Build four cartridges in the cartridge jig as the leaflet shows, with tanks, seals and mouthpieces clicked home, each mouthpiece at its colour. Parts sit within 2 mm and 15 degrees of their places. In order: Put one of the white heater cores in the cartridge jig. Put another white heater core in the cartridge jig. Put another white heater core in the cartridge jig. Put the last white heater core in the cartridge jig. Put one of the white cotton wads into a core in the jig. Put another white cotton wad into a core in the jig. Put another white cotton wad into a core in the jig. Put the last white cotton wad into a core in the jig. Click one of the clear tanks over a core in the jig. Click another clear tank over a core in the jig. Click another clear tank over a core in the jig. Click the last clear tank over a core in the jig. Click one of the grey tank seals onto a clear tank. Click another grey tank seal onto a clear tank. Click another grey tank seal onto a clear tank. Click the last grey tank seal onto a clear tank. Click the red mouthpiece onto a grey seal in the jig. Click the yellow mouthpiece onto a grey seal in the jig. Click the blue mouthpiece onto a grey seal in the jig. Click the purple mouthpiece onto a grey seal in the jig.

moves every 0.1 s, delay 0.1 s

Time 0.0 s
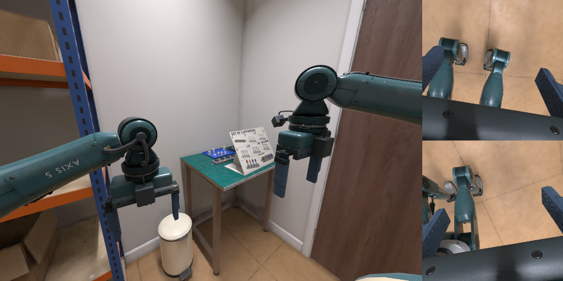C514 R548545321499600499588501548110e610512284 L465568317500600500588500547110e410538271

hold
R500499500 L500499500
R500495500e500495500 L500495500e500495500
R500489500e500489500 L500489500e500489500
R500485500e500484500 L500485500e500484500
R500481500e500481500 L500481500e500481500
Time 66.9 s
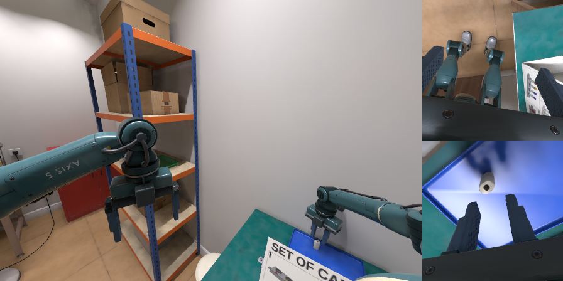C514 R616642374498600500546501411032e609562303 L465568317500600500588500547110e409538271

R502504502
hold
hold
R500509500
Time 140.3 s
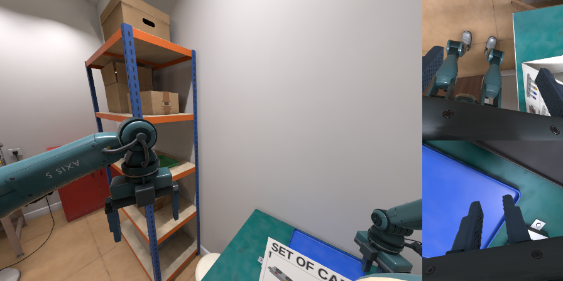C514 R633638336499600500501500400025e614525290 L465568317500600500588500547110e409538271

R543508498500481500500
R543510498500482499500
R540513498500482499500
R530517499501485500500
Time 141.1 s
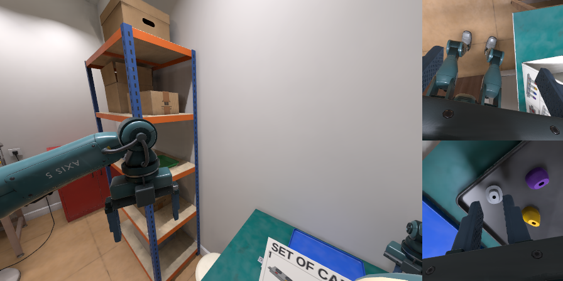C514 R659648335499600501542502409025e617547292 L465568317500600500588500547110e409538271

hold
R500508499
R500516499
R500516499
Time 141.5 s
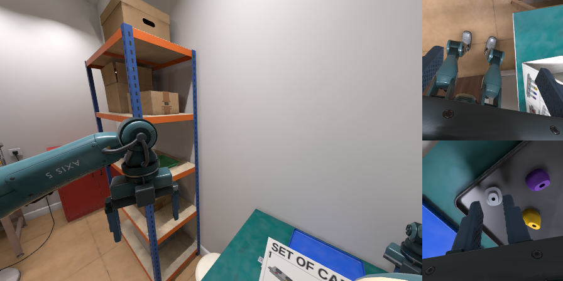C514 R659650335499600501542501409025e617548293 L465568317500600500588500547110e410538271

R500512500
R500507500
hold
hold
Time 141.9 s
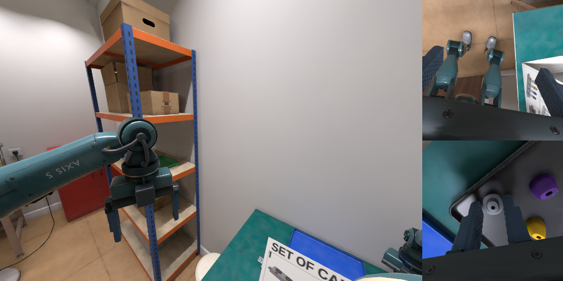C514 R659655334499600501542501409025e616553295 L465568317500600500588500547110e410538271

R499500500500500500475
hold
hold
hold
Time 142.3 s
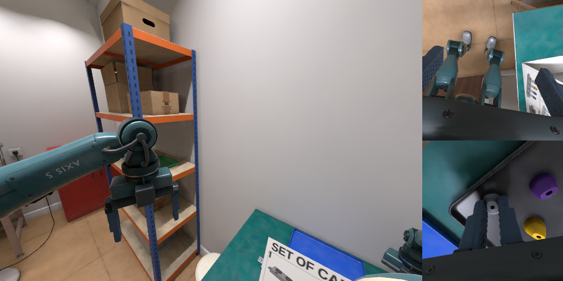C514 R659655334499600501542501409013e616553294 L465568317500600500588500547110e410538271

hold
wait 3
R494484499500506500500
R484470498500513500500
R471468496500518500500
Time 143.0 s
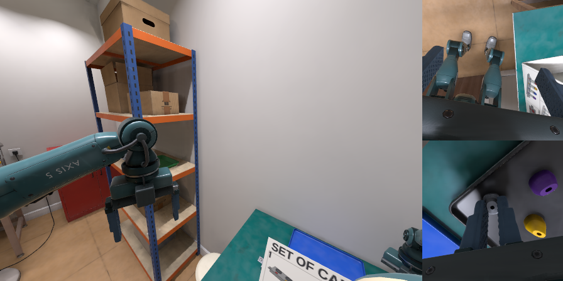C514 R658653334499600501539501408013e617549293 L465568317499600500588500547110e409538270

R457475495500522500500
R451480496500524500500
R449482495499525501500
R449483494499525501500e484464504
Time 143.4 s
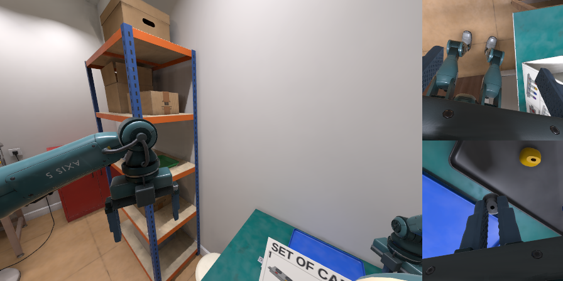C514 R641640333501600501508501400013e616530288 L465568317499600500588500547110e410538271

R449484495500525501500e480466509
R449484495500525501500
R449484495500525501500
R449486495500525501500
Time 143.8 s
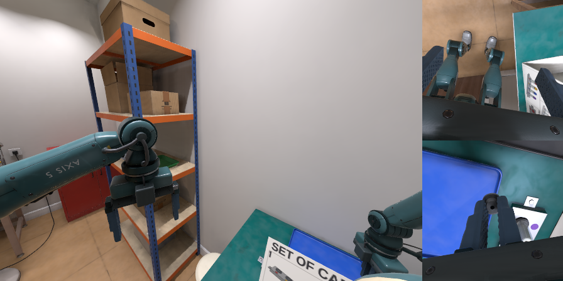C514 R619633330500600500470500404013e608514291 L465568317499600500588500547110e410538271

R452491495500524501500
R463501496500519501500e481491515
R477509498500513501500
R489508499500507501500
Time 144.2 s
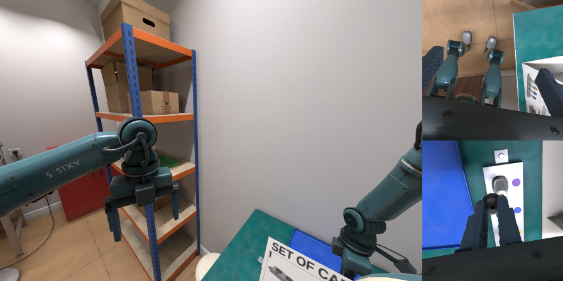C514 R599629328500600500440500420013e596505298 L465568317500600500588500547110e410538271

hold
hold
hold
R501502501
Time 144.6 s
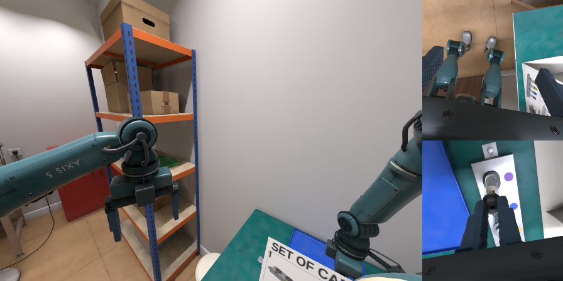C514 R596631327499600500435499424013e595506301 L465568317500600500588500547110e410538271

R500503502500500501500
R499504502
R500504501
R500505500
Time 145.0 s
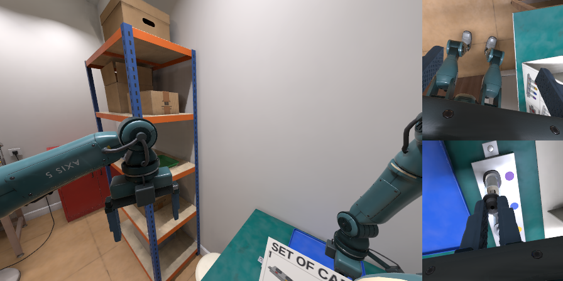C514 R596632328498600500435499424013e596507301 L465568317500600500588500547110e410538271

R500506500
R500507500
R500507499
R500508500
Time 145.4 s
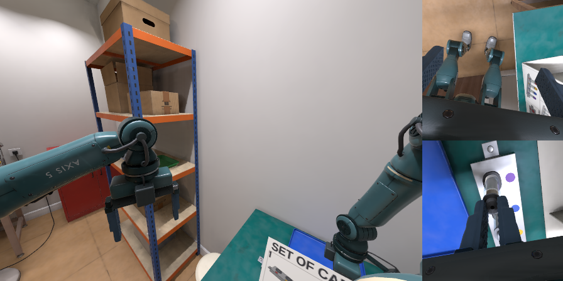C514 R596635328498600500435499424013e596509302 L465568317500600500588500547110e410538271

R500509501
R500508500
R500506499
R500505500
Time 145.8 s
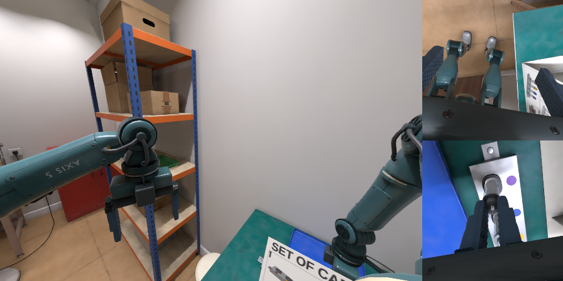C514 R596638328498600500435499424013e596512305 L465568317500600500588500547110e410538271

hold
R500501500
R500498500
R500497500
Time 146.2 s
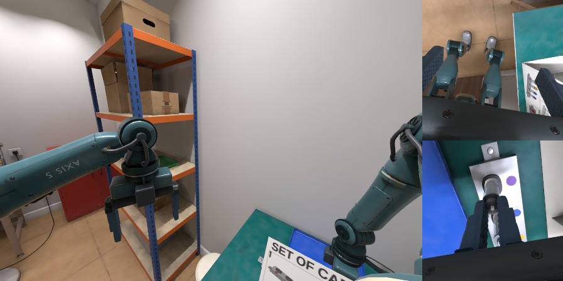C514 R596638328498600500435499424013e596512305 L465568317500600500588500547110e410538271

hold
hold
hold
R500501500
R500503500
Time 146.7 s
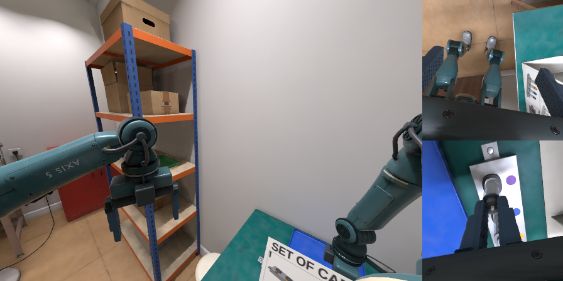C514 R596637328498600500435499424013e596511304 L465568317500600500588500547110e410538271

hold
hold
hold
R500501500500500500515
R500501500500500500509
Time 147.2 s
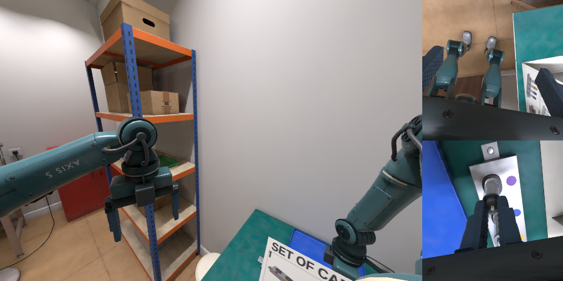C514 R596638328498600500435499424013e596511304 L465568317500600500588500547110e410538271

hold
hold
hold
hold
R508488494500500500510
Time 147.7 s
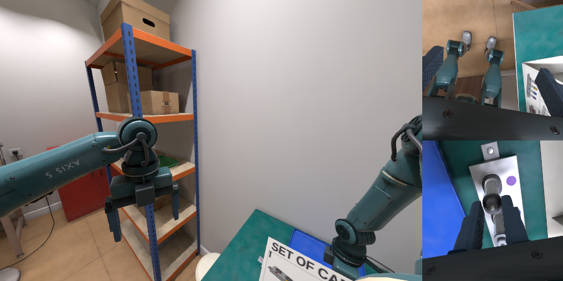C514 R596638328498600500435499424022e596512304 L465568317500600500588500547110e410538271

R517479486
R528485477
R537499468
R541507466500499500500
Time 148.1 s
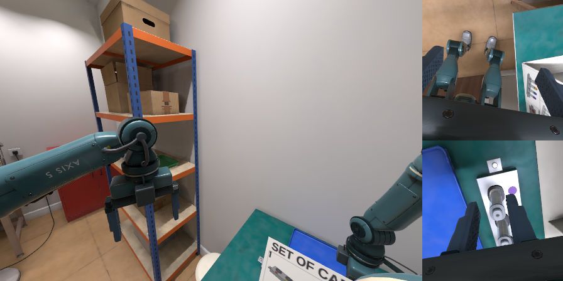C514 R603632322498600500435499424032e600507295 L465568317500600500588500547110e410538271

R541510466
R541510465
R541510464
R541509465
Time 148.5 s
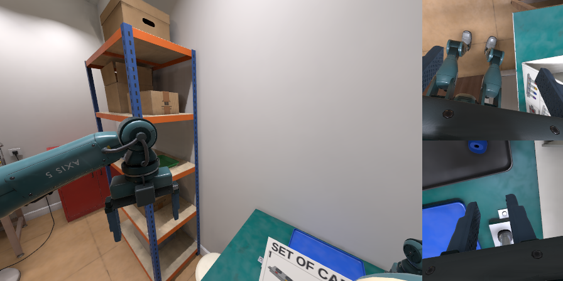C514 R621636307498600501436499423032e611511281 L465568317500600500588500547110e410538271

R540510465500499499500
R539513466
R536515469
R527518477
